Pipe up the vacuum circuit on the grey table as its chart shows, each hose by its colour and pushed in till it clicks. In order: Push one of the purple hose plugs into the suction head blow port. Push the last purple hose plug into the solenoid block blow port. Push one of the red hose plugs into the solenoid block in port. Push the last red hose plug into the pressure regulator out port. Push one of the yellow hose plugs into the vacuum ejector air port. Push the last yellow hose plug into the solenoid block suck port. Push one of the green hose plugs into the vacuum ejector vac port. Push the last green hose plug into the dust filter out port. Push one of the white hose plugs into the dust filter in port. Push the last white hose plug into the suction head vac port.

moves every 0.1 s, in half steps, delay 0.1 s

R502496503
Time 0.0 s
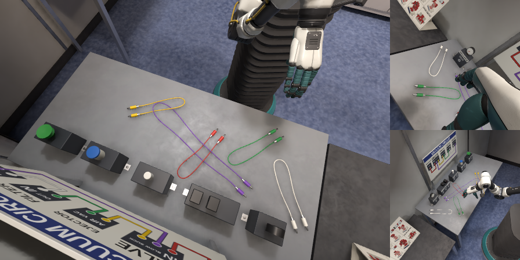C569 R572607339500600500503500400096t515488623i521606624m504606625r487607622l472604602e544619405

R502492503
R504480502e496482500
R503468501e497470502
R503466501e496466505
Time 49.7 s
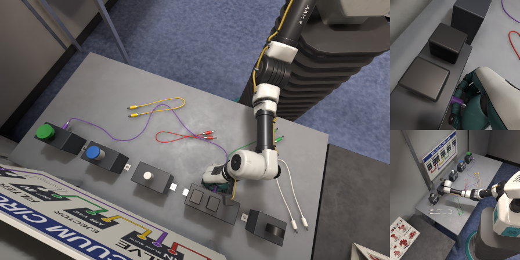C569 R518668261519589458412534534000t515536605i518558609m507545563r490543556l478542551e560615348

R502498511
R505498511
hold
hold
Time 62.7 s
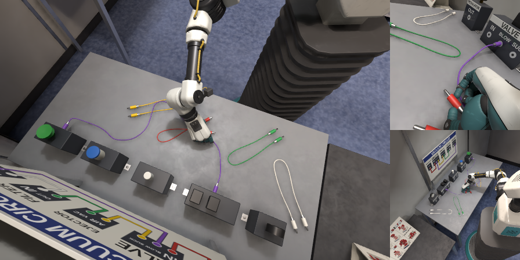C569 R513676318532594512537499407010t517526606i519559608m507543574r490540566l479539559e510592399

Ri500494500
Rt501503500i501497498
Rt501509498i501493495m500500498r500500498l500500498
Rt502514495i503489492m500500497r500500497
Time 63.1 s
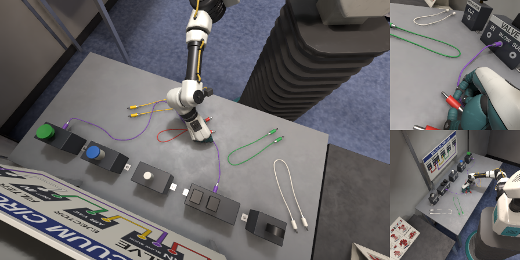C569 R514676318532594512537499407008t517526606i519555609m507543574r490540566l479539559e510592399

Rt501513495i502488493m500500497l501500497
R501494502t501512495i503487493m500500497r500500497
R501484502i503486493m500500497r500500497l501501498
R502466499t501511495i502485492m500500497l500500498
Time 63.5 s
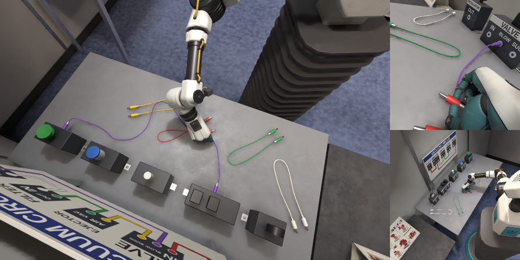C569 R513676319532594512537500407002t517533606i519555608m507543570r490540563l479539557e510591399

R502446496503502501500t501508496i502487494m500500497r500500497l500500498
R507438488508514502500t501504497i502491495m500500497l500500498
R512444478517530504500m500500497r500501497l500501498
R516454466523542502500m500500497l500501498
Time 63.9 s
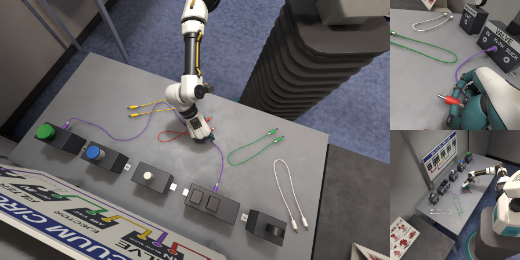C569 R513668318532594513534502406001t517533607i521556610m507543566r490540559l479540554e505580399

R517462460524548501500t502505496i501489493m500501498r500501498l500501498
R517466460525552498500t501506496i501487492r500501498
R518470458524556497500t501508495i501486491m500501499l500501499
R519478452521562496500t501509495i499485491r499501499
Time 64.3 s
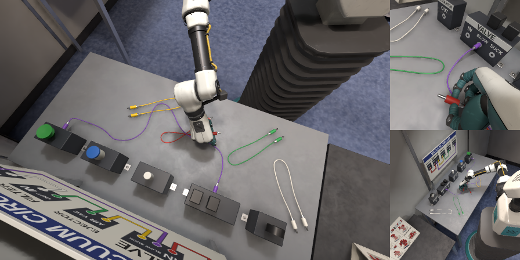C569 R516661311536592518505518402001t517534606i522556610m507544563r490541557l478541552e503574397

R520486447516568495500t502510494i499484490r499502499
R522492445510572494500t502511493i502484489
R522496445504572495500
R525498446501572497500
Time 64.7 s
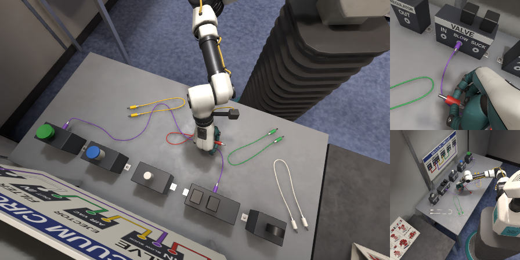C569 R520658301546588511464529411001t516534606i519556610m507545563r490543556l478542551e510591398

R527498445498572497500
R525498446496572498500
R525500446497572499500
R525500446497572499500
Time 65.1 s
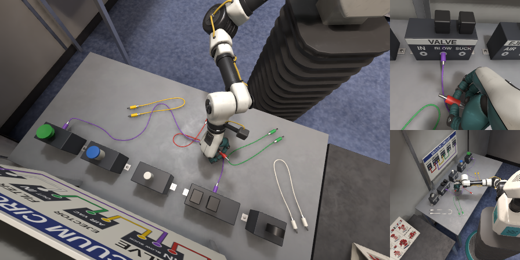C569 R524658290547587487428530437001t516534606i519556610m507545563r490543556l478542551e524611394

R527502445497572502500
R524506444494572509500
R525514446496570517500
R526528448497568521500
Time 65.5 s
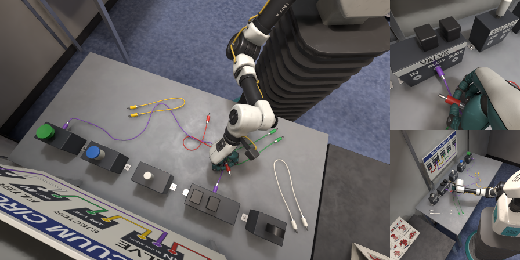C569 R528658278534587464407528477001t516534606i519556610m507545563r490543556l478542551e547625381

R527538449499564524500
R525542453500560526500
R523536462502548522500
R518528472504536517500
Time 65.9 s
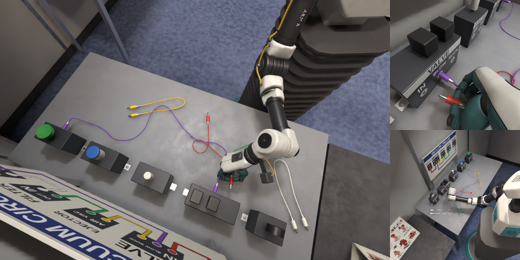C569 R532664268503589454403513519001t516534606i519556610m507545563r490543556l478542551e571628364

R511516484502522511500t501509495i503485490
R504506495t500504497i502489493m500501499
Rt500503498i502490494
hold
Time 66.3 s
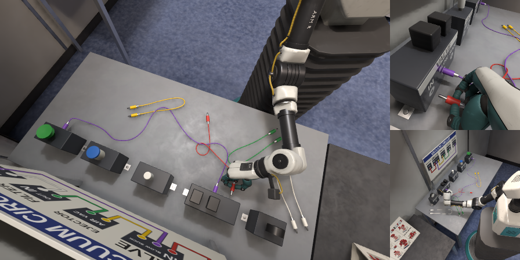C569 R533669264488589456407505536002t516534606i519556610m507545563r490543556l478542551e578624355

hold
Rm500500501
hold
R501496502500502500500
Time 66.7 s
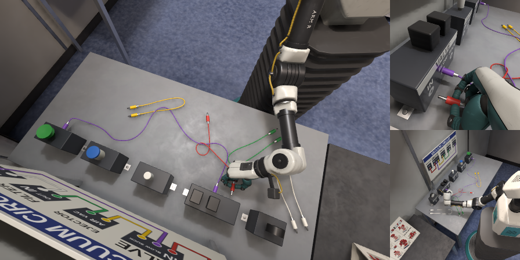C569 R533669264488589456407505536002t515534607i519556610m507546562r490543556l478542551e578624355

R499494498506504498500
R497492495513508494500
R496490491520510490500
R496492491521510489500
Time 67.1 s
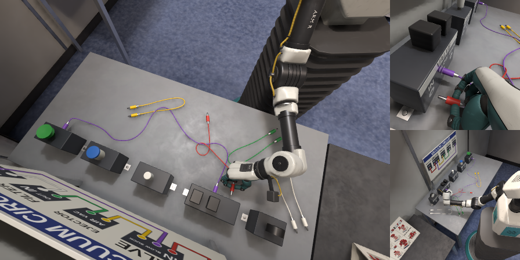C569 R533669263488591460408505539002t515533607i519556610m507546563r490543556l478542551e578622352

R497492492515506493500
R498494494508504497500
R498494497
R498494494
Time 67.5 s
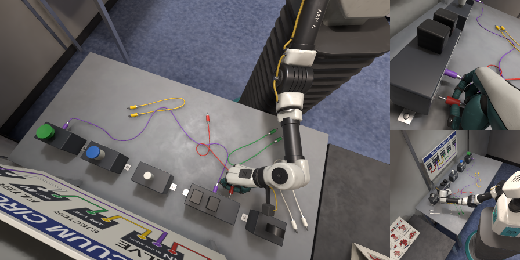C569 R532668262491595470410505544002t515534607i519556610m507546563r490543556l478542551e577616344

R498496494
R498496494
R498496494
R498494494
